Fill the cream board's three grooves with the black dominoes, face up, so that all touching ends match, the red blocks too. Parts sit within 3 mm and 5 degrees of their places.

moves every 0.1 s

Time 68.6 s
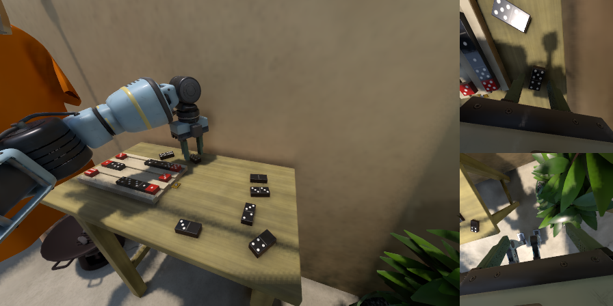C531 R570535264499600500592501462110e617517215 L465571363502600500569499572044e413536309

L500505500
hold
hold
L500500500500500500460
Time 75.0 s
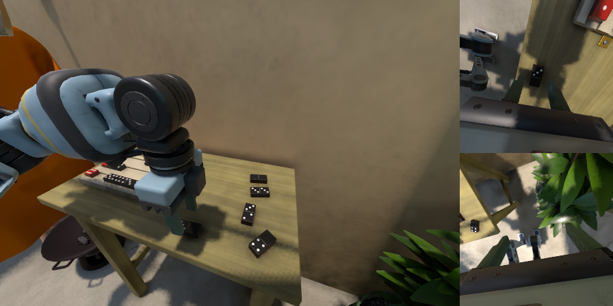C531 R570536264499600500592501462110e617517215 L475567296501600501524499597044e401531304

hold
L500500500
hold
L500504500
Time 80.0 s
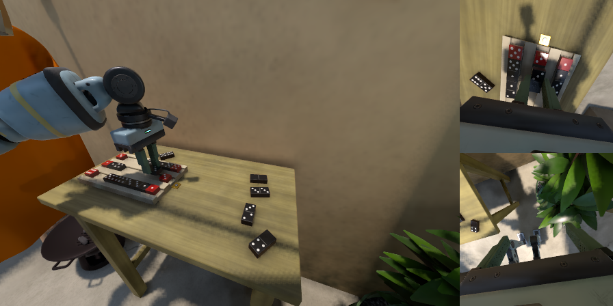C531 R570536264499600501592501462110e617516215 L441565335501600501469501405023e380533293

L500505500500500500504
L501509499
L501510499
L501508500
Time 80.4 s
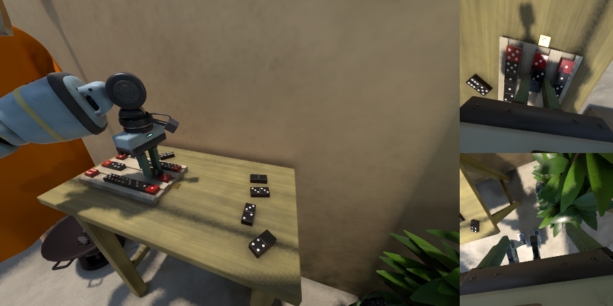C531 R570535264499600501592501462110e617516215 L442568335501600501469501405023e380534293

L501507500
L501505500
L501503499
hold
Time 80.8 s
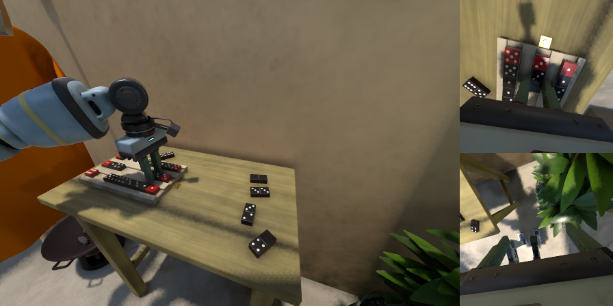C531 R570535264499600501592501462110e617516215 L442570335501600501469501405023e380535293

hold
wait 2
L501501500500500500510
L501501500500500500509
hold
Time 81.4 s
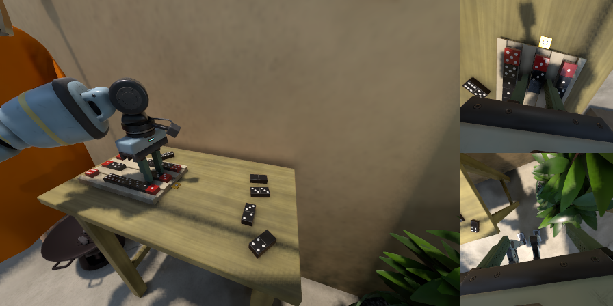C531 R570535264499600501592501462110e617516215 L442571335501600501469501405032e380535293

hold
L500495500
L500487500
L506484500500499500512
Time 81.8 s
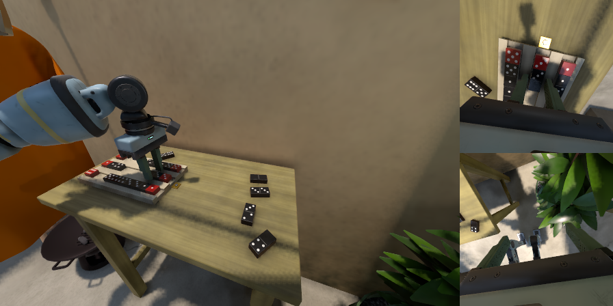C531 R570535264499600501592501462110e617516215 L442569335501600501469501405032e380534293

L517489500500498500500e513491507
L531494500500497500500e523488513
L544498500500496500500
L551500500500496500500
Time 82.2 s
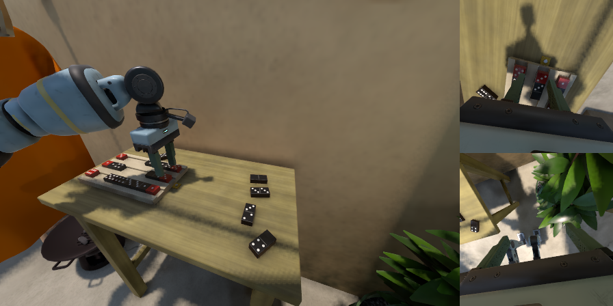C531 R570536264500600501592501462110e617516215 L455565335501600501473501404044e390530299

L552501500500496500500
L552500500500496500500
L552500500500496499500e543492513
Re500503502 L552500500500496499500e544492510
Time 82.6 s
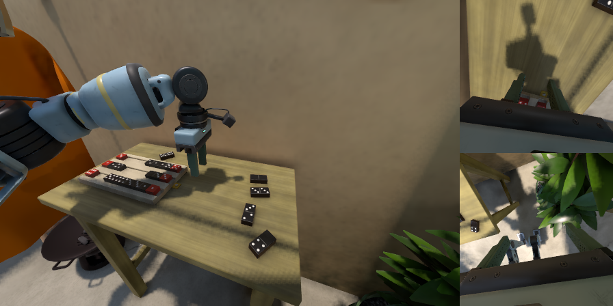C531 R570536264500600500592501462110e617516215 L478565335501600500479500402044e408528306

L551500500501496500500e546494508
L551501501501496500500e548496506
L552500500500496500500e549496502
L549501500500496500500e547498499
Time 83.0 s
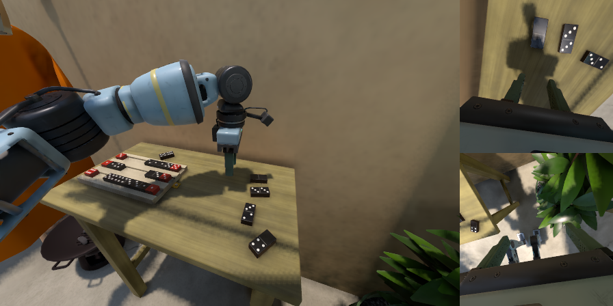C531 R570535264500600500592501462110e617517215 L500564335500600500485500401044e429525309

L545503500500496500500e545499497
L535504500500496499500
L524505500501497499500
L513504500
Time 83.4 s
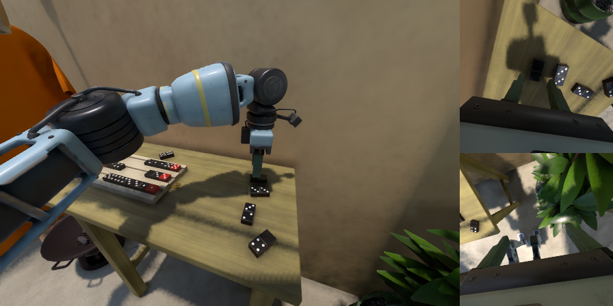C531 R570535264500600500592501462110e617517215 L516566335501600500491501400044e445525307

L505502500
L501500501500500500500
hold
hold
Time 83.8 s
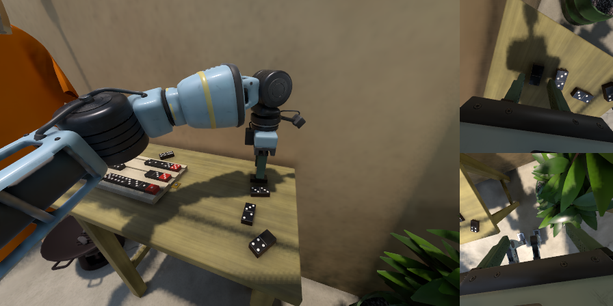C531 R570535264499600501592501462110e617517215 L517566336501600501491501400044e447525307

L499509499
L500516498
L500516498
L500511499
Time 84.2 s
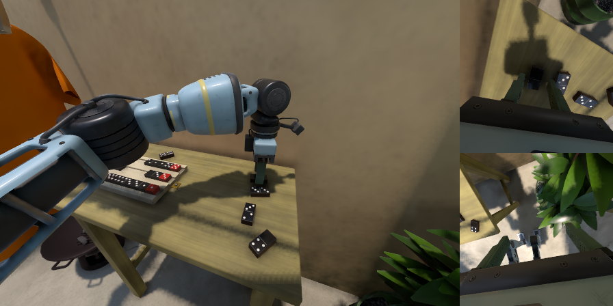C531 R570535264499600501592501462110e617517215 L517571335501600501491501400044e446528308

hold
hold
L500500500499500500460
L500500500499500500460
